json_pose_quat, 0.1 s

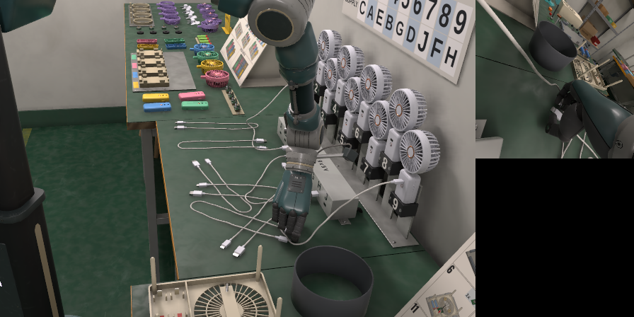R 92 -571 806, 0 0 -100, -100 1 0, 11, tips 18 28 106, 18 66 108, 6 43 74, -10 40 66, -22 39 59. Base. Camera -738 -602 1470, 85 17 -51, 22 -97 4
{"arm": {"position": [0.092, -0.571, 0.806], "rotation": [0.000, 0.702, -0.712, -0.003], "gripper": 0.011, "thumb": [0.018, 0.028, 0.106], "index": [0.018, 0.066, 0.108], "middle": [0.006, 0.043, 0.074], "ring": [-0.010, 0.040, 0.066], "little": [-0.022, 0.039, 0.059]}, "base": [0.000, 0.000, 0.000]}

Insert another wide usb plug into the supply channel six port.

{"arm": {"position": [0.093, -0.571, 0.801], "thumb": [0.018, 0.029, 0.106], "index": [0.018, 0.065, 0.108], "middle": [0.006, 0.044, 0.074], "little": [-0.021, 0.039, 0.059]}}
